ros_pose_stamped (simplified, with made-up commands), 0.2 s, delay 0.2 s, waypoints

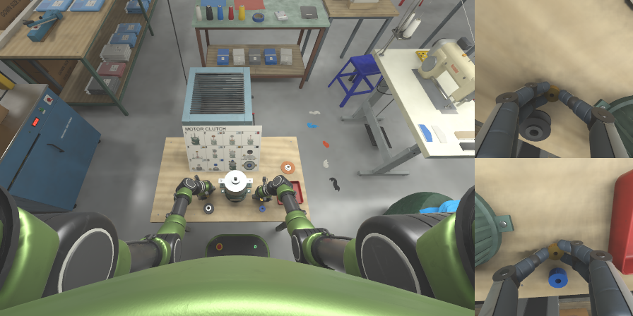R 381 -136 761, -1 0 -100, 0 -100 0, 13, tips 0 -15 144, 12 14 146, -12 16 146. L 404 173 761, 0 0 -100, 51 -86 0, 13, tips 0 15 144, 12 -14 146, -12 -16 146. Base. Head 0 63. Camera 97 0 1824, 45 0 -89, 0 -100 0
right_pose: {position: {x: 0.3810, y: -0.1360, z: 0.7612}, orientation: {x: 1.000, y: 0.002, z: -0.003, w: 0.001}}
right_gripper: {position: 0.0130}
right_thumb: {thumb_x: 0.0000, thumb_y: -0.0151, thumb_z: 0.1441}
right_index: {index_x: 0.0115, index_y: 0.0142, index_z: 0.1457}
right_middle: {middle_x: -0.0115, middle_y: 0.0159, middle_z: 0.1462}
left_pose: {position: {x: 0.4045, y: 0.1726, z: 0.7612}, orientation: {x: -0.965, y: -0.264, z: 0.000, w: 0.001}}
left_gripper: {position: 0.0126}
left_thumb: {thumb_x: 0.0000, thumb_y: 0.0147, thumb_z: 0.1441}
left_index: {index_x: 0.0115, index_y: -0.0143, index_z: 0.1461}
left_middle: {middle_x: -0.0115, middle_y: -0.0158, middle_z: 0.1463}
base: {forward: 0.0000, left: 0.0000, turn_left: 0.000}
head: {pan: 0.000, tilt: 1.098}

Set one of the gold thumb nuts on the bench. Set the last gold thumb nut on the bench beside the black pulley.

right_pose: {position: {x: 0.3808, y: -0.1360, z: 0.7592}, orientation: {x: 1.000, y: 0.005, z: 0.001, w: 0.001}}
right_gripper: {position: 0.0001}
right_thumb: {thumb_x: 0.0000, thumb_y: 0.0030, thumb_z: 0.1361}
right_index: {index_x: 0.0115, index_y: 0.0001, index_z: 0.1397}
right_middle: {middle_x: -0.0115, middle_y: 0.0007, middle_z: 0.1403}
left_pose: {position: {x: 0.4041, y: 0.1725, z: 0.7584}, orientation: {x: -0.965, y: -0.264, z: 0.000, w: 0.000}}
left_gripper: {position: 0.0000}
left_thumb: {thumb_x: 0.0000, thumb_y: -0.0043, thumb_z: 0.1353}
left_index: {index_x: 0.0115, index_y: 0.0016, index_z: 0.1391}
left_middle: {middle_x: -0.0115, middle_y: 0.0003, middle_z: 0.1398}
base: {forward: 0.0004, left: -0.0004, turn_left: 0.000}
